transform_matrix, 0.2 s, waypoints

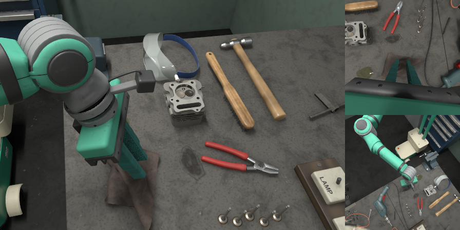R 355 699 85, 10 34 -94, 97 -26 1, 26. Camera 619 657 588, -58 21 -79, 24 97 9
matrix: 0.239 0.966 0.103 0.355 0.905 -0.260 0.337 0.699 0.352 0.013 -0.936 0.085; gripper: 0.026

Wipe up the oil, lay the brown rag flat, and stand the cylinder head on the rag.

matrix: 0.237 0.966 0.104 0.355 0.905 -0.258 0.338 0.699 0.354 0.014 -0.935 0.086
